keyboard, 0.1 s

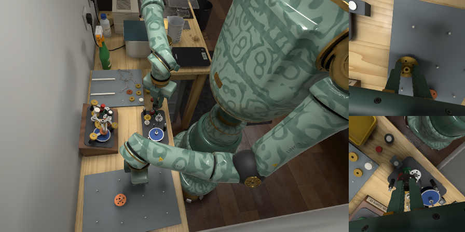R 8 619 461, -1 100 -2, 90 1 -43, 10. L -38 681 192, 0 100 -1, 14 -1 -99, 21. Base. Camera 731, 10 84 54, 99 -12 0

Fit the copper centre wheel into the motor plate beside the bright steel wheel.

R> a3 f4 w23 x10 L> a1 r5 s1 z5
